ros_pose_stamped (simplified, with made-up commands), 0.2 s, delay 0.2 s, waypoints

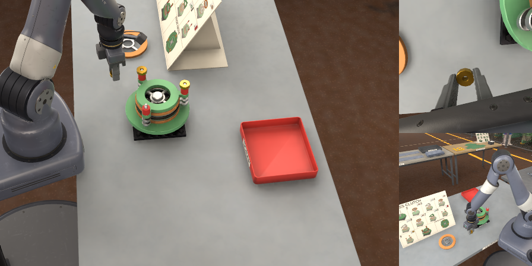R 357 204 857, 0 0 -100, -12 -99 0, 28. Base. Camera -95 -1137 2277, 31 56 -77, 90 -44 5
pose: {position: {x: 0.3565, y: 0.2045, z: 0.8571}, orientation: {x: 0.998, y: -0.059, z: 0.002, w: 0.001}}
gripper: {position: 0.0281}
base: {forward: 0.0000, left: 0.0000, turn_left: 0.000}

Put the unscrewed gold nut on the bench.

pose: {position: {x: 0.3562, y: 0.2058, z: 0.8284}, orientation: {x: 0.990, y: -0.142, z: 0.003, w: -0.002}}
gripper: {position: 0.0002}
base: {forward: 0.0005, left: -0.0005, turn_left: 0.000}
